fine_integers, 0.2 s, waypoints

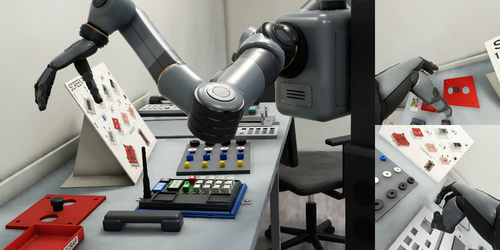R 496 -21 107, -1 -1 -100, 64 77 -2, 9, tips 18 29 107, 26 64 109, 6 44 75, -13 40 67. L 283 598 248, -2 2 -100, -39 -92 -1, 96, tips 17 13 122, 29 -106 123, 6 -107 125, -18 -107 121. Base. Camera -843 1119 460, 78 -58 -23, -61 -79 -6
49586,-2121,10665,-10640,-29496,226,889,1751,2871,10732,2554,6442,10921,560,4377,7489,-1309,4008,6662,28258,59766,24825,-30599,6270,298,9600,1688,1262,12197,2906,-10596,12349,560,-10688,12460,-1799,-10703,12099,0,0,0

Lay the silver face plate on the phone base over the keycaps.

50881,-3545,9729,-14283,-27966,160,891,1740,2820,10745,2539,6458,10928,560,4374,7528,-1311,4012,6657,28281,59736,24839,-30591,6267,300,9600,1683,1261,12197,2905,-10595,12350,560,-10687,12460,-1799,-10704,12098,1,0,0
